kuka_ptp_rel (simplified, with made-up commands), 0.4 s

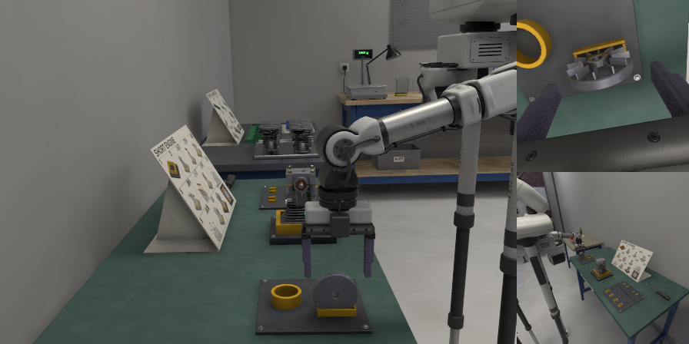R joints -97 103 105 90 77 75 -78, 572 453 915, 1 1 -100, -100 2 -1, 94. Torso joints 667. Base. Camera 666 1247 1290, 5 -97 -23, -100 -4 -4

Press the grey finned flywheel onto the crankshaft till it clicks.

PTP_REL {A1 1.40, A2 -2.79, A3 2.77, A4 -1.16, A5 2.41, A6 -2.54, A7 -1.30}
